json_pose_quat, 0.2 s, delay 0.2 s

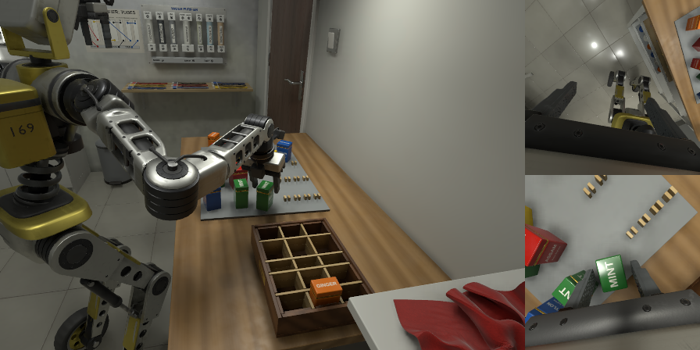R 334 -467 81, 33 6 -94, 19 -98 0, 57. L 325 240 411, 0 0 -100, 0 -100 0, 110. Base. Camera -294 -850 507, 75 47 -47, 55 -83 4
{"right": {"position": [0.334, -0.467, 0.081], "rotation": [0.015, -0.981, -0.094, -0.170], "gripper": 0.057}, "left": {"position": [0.325, 0.240, 0.411], "rotation": [0.000, -1.000, 0.000, -0.001], "gripper": 0.110}, "base": [0.000, 0.000, 0.000]}

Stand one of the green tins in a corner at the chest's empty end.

{"right": {"position": [0.334, -0.467, 0.080], "rotation": [0.015, -0.981, -0.091, -0.173], "gripper": 0.000}}
